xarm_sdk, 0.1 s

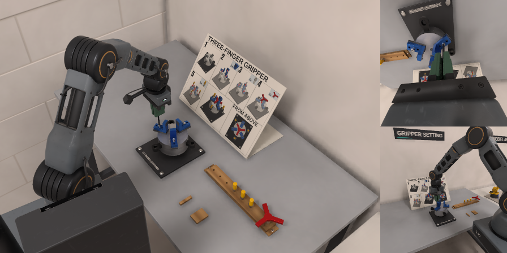R 318 -379 182, 0 0 -100, 99 13 0, 4. Base. Camera -637 24 1162, 61 -34 -72, -49 -87 -1
arm.set_servo_cartesian([318.2, -378.6, 181.9, 180.0, 0.0, 97.6])
arm.set_gripper_position(40)
base.move(0.0, 0.0, 0.0)

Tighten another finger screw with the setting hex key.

arm.set_servo_cartesian([318.2, -378.4, 180.7, 179.8, 0.0, 97.5])
arm.set_gripper_position(0)
base.move(-0.1, 0.0, 0.0)
